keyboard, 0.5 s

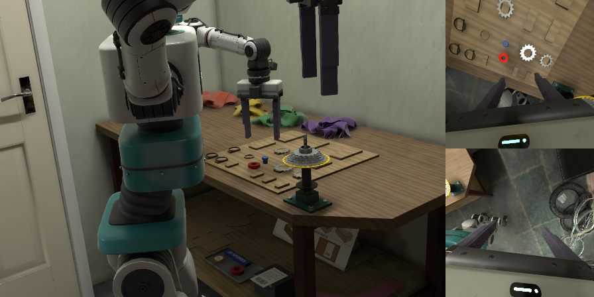R 140 190 885, 0 100 0, 6 0 -100, 128. L 81 507 1614, 0 100 0, 91 0 -42, 82. Base. Camera 650, -3 32 95, 100 8 0

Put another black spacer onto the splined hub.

L> a64 f46 w86 x37
